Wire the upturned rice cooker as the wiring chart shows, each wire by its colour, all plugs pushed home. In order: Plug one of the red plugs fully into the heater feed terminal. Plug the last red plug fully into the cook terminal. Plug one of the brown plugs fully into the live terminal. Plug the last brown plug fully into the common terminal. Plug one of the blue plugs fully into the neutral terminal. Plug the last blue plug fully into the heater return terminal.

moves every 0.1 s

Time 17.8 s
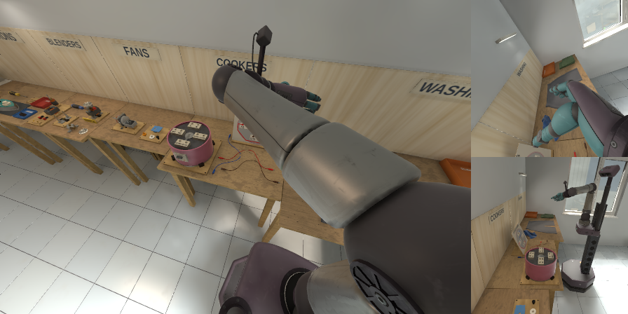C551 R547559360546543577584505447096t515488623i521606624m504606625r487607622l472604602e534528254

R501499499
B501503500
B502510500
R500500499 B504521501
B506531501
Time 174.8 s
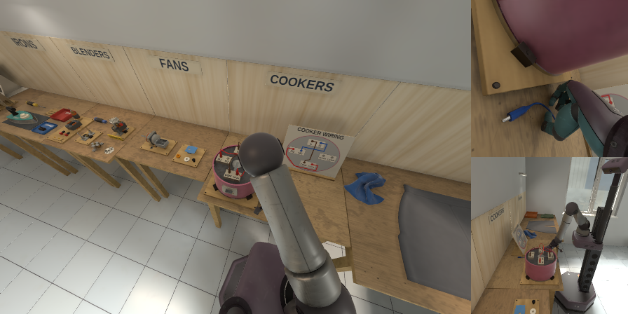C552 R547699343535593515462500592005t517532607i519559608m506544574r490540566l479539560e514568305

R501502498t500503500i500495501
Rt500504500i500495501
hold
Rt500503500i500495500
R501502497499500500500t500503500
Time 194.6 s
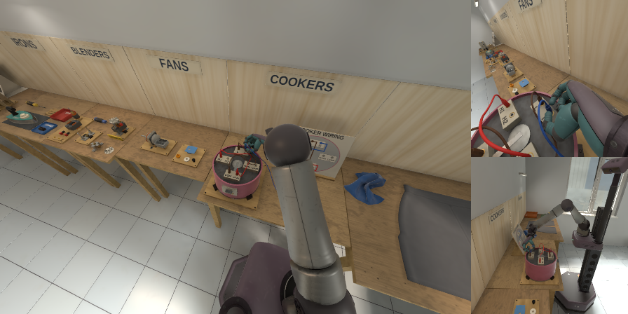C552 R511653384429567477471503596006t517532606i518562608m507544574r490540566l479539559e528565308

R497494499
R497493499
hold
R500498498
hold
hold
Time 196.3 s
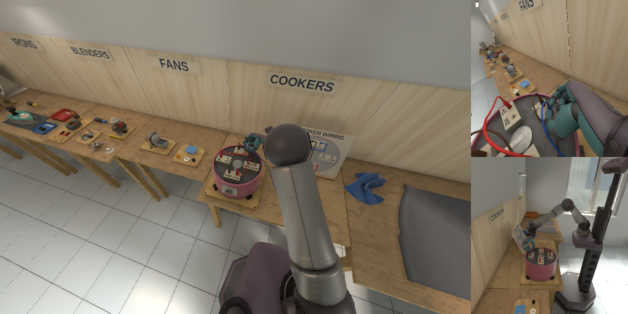C552 R510651384429567477471503596000t518536606i519557608m507544569r490540562l479539555e528564308

Rm500500497r500500497
Ri506474479m500500497r500500497l500500498
hold
Rm500500497r500501497l500501498
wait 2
R500501499t504527479m500501498r499501499l500501499
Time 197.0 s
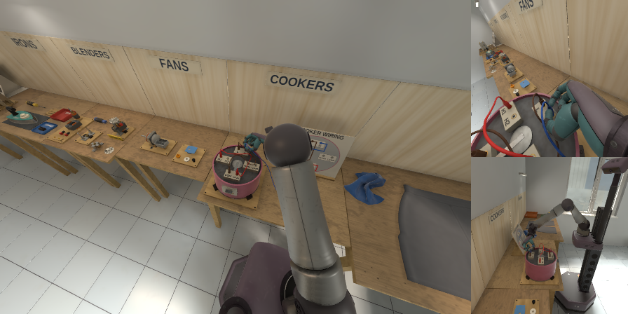C552 R510651384429567477471503596000t518536606i519558608m507544564r491541557l479540552e528564308

R501503498
R501505498
R501506498r500502499l500501499
R501508498e497506503
R501509498
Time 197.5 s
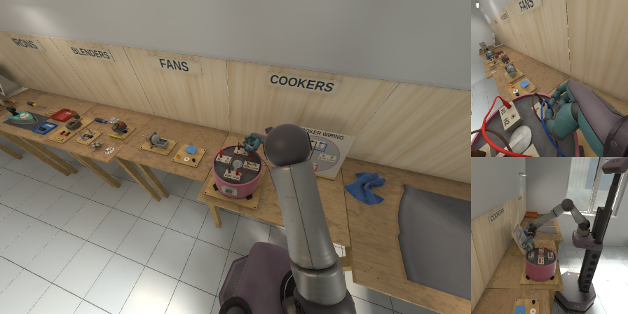C552 R510652384429567477471502596000t519536606i519558608m507545563r490542556l478541551e528564308

R500508498
R500506498
hold
hold
hold
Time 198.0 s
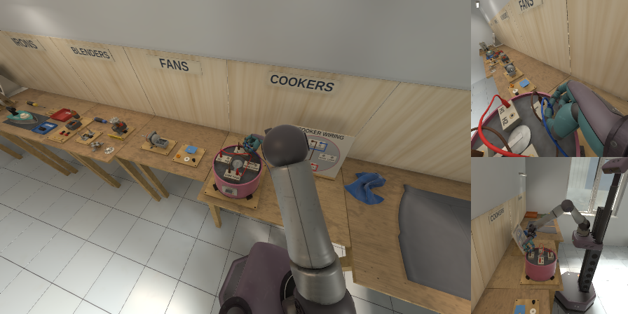C551 R513652385429566478472502596000t521538605i519558608m507545563r490543556l478542551e529564309

hold
hold
R502503497
hold
hold
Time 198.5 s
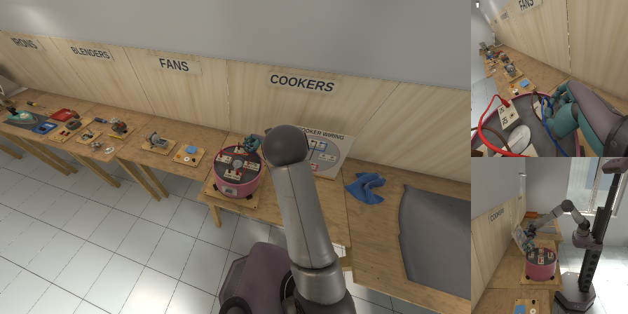C551 R513652385429566478472502596000t521538605i519558608m507545563r490543556l478542551e529564309

hold
hold
hold
hold
hold
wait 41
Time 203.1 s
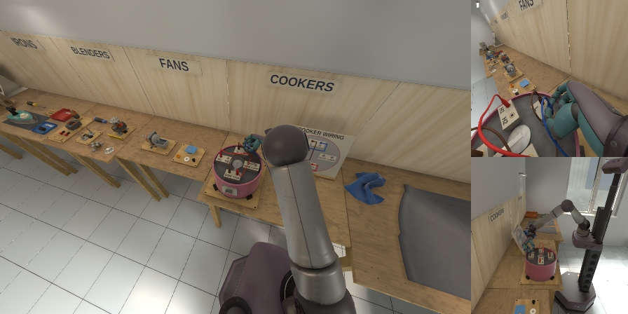C551 R513652385429566478472502596000t521538605i519558608m507545563r490543556l478542551e529564309

hold
hold
hold
R502504496
R503504495
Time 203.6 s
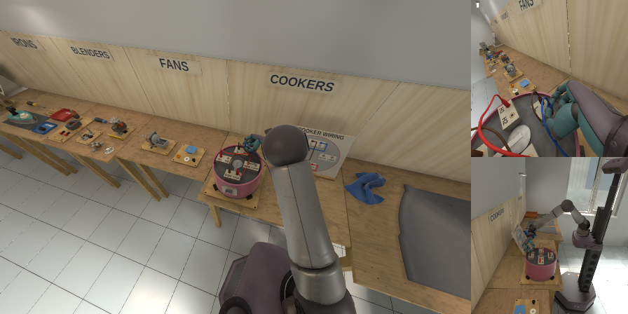C551 R513652385429566478472502596000t521538605i519558608m507545563r490543556l478542551e529564309

R504505494
R504506494
Rt500524482i506472478
hold
hold
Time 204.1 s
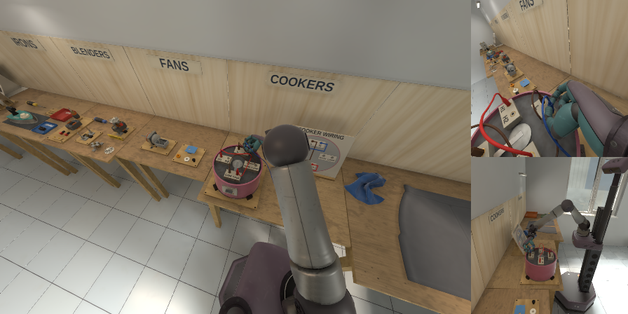C551 R513652384429566478472502596000t522541604i519560609m507545563r490543556l478542551e529564309

hold
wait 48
R503504497
R503502498t500522484
Rt499516490i504477485m500500502r500499502l500499501
R503501499t497503498i501490494m500499507r500499503l501499503
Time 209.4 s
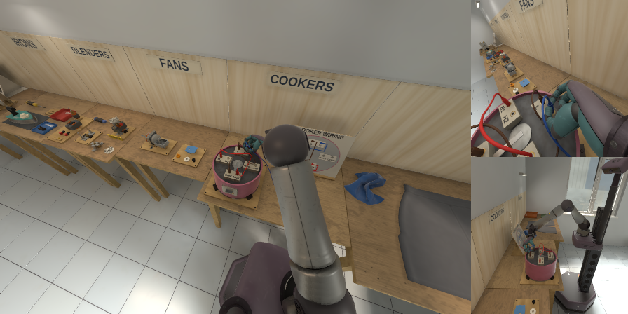C551 R513652384429566478472502596000t522540604i519559609m507545563r490543556l478541551e529564309

R502500499t496493502i499501499m500499507r500498508l501498507
R502499499t496492503i499503499m500500506r500499505l500499505
Rt497492502m500500502l500499503
Rt498495501i500503499m499500502r500500502l500500502
Rt500499500i500501500m499500502
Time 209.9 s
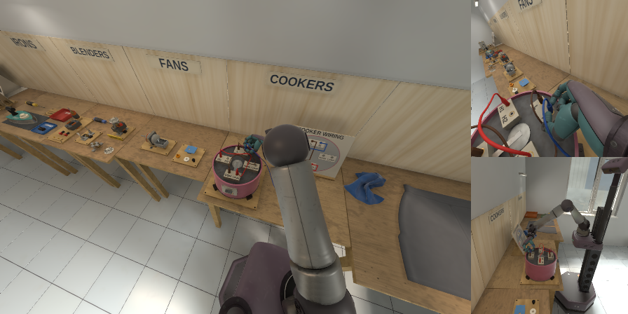C551 R513652384429567477472503596007t517531607i518562608m507544571r490541563l478539557e529564309

Rt500501500r500500502
Ri500499501m500500502r500500502l500500502
Ri500499500m500500502
R501497499r500499501
R501493500
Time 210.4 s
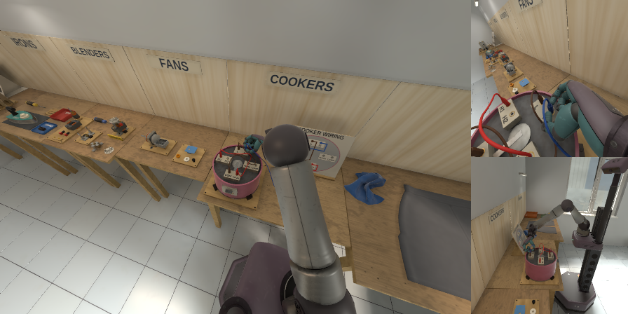C551 R513652384429567477472503596006t517532607i518562608m506544574r490541566l478539560e529563309

R501491500
hold
hold
hold
hold
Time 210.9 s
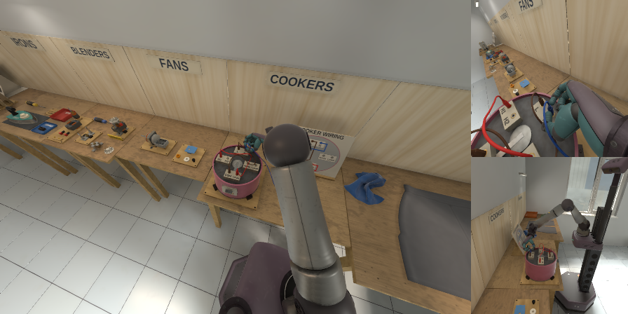C551 R513650384429567477472503596006t517532607i518562608m506544574r490540566l478539560e529563308

Rt500505500i500495500
R501498499
Ri500495500
Rt500497500i500497500
Rt501508494i502490494m500500499r500500499l501500499
